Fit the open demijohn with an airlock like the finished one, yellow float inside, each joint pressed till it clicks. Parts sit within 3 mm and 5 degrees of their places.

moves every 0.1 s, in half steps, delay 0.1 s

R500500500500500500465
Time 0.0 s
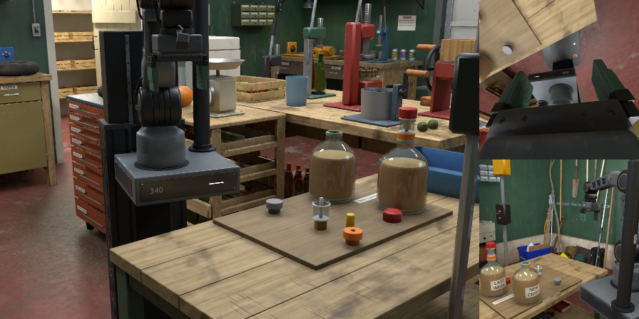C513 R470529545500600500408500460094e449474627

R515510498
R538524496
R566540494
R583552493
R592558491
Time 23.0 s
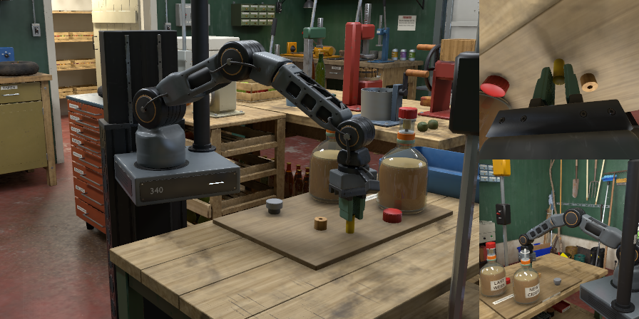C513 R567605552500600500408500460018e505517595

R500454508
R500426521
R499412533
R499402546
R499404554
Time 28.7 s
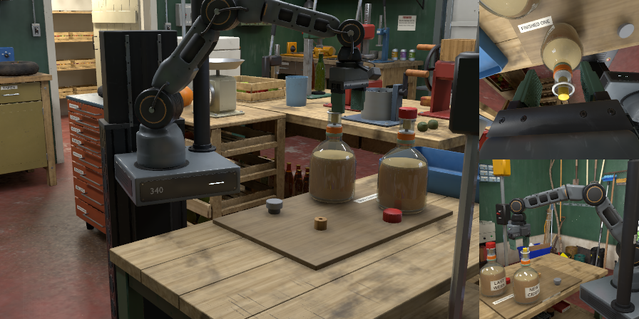C513 R576553608502600499425500434061e493489626

R520524466499464498500
R518524468499464498500
R517522470497462497500
R515524471497462497500
R515522471499462496500
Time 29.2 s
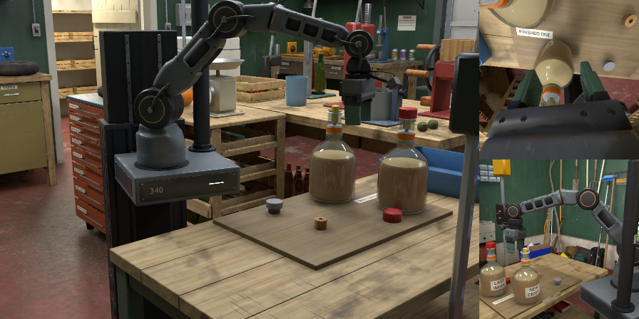C513 R580559599504600498452500412061e498494622

R515522471499462496500
R513522468499462498500
R513524470499464498500
R513524470499464496500
R513526468501462496500
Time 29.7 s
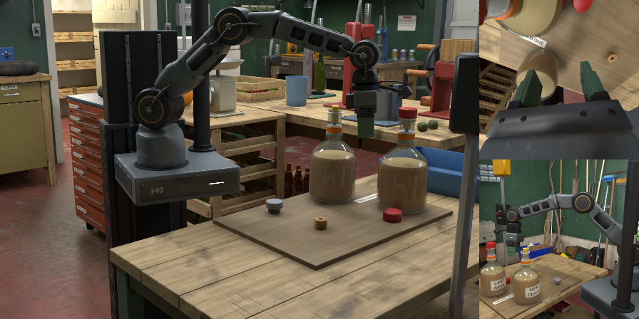C513 R584565592508600499484500401061e502498617

R513526468501462498500
R511528468499464498500
R512530466499464496500
R512532464501462496500
R513540460501462498500
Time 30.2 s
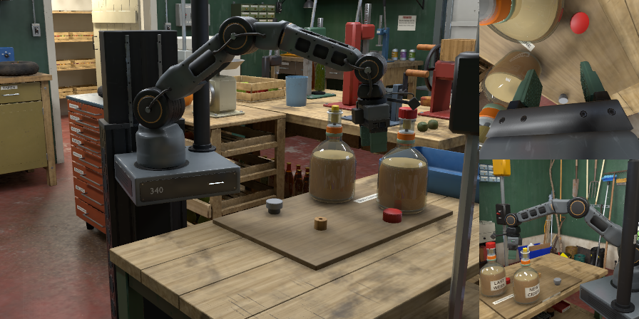C513 R587573583510599502518500402061e506505612

R515548454501464498500
R518560451501472496500
R522578446501486498500
R523586457
R523586477
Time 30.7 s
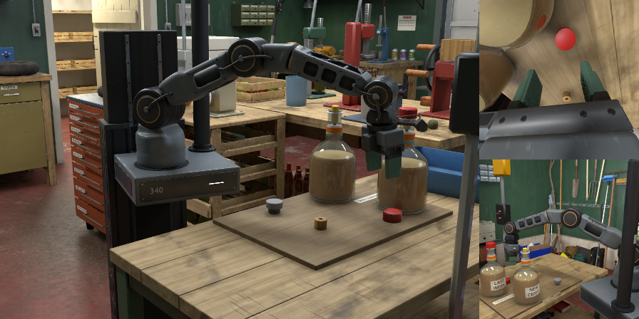C513 R592589570510599505540501409061e513523603

R521568500
R519554514
R514532516
hold
hold
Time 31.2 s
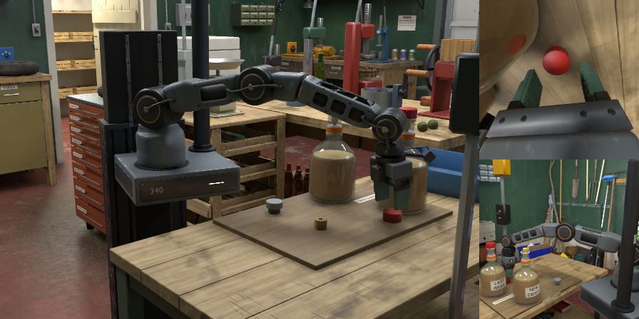C513 R596603571511599505540501408061e516533604

hold
hold
R501518502
R500536506
R500542506
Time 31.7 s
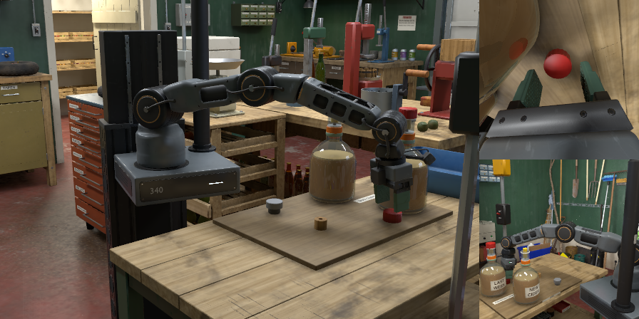C513 R596607572511599505540501408061e517535604

R501534502500500500460
R500524500500500500460
R500514500500500500460
R500504500
R500500500500500500460
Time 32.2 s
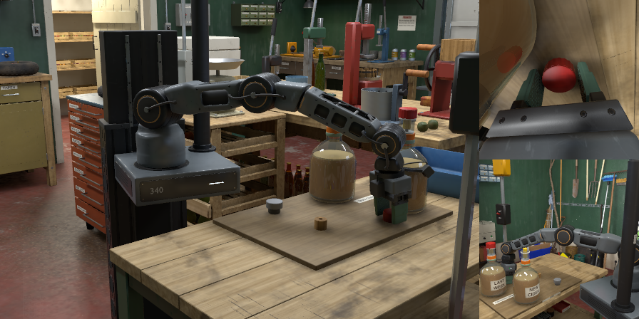C513 R596612572510599505540501408045e518538604

R500500500500500500460
R500500500500500500490
R500500500501500498490
R500500500500500500490
hold
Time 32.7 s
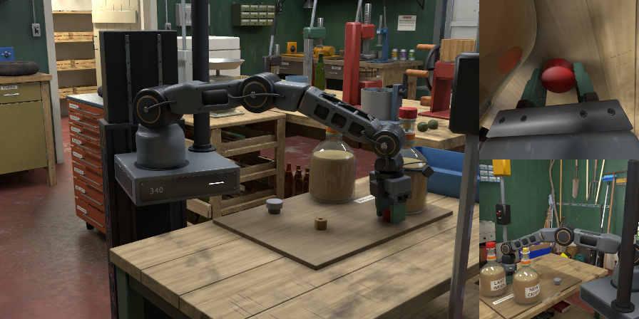C513 R597612572511599505540501408044e517538604

R500500500
hold
R500496500
R496476499
R490454499
R474430503
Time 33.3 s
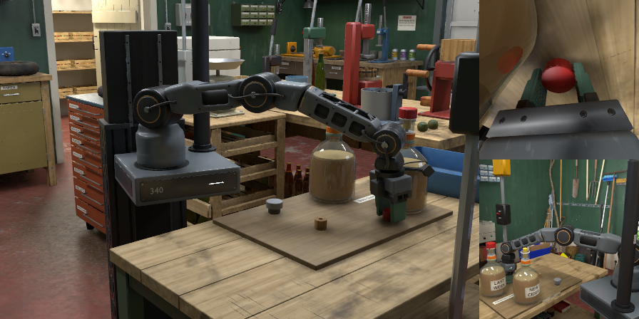C513 R596609572510599505540501408044e517534604

R458416509
R444406515
R438406520
R437406526
R439410530
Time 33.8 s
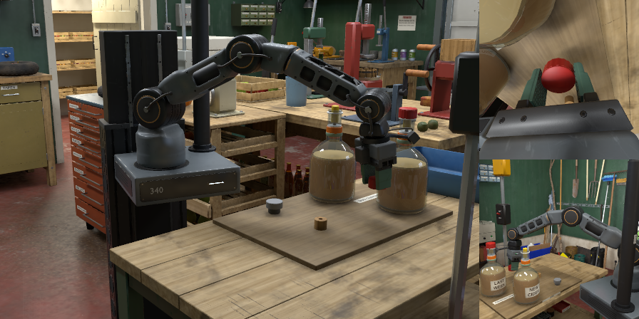C513 R584587576511599505540500408044e505506608

R443410538
R448410545
R452408553
R456410558
R465414565
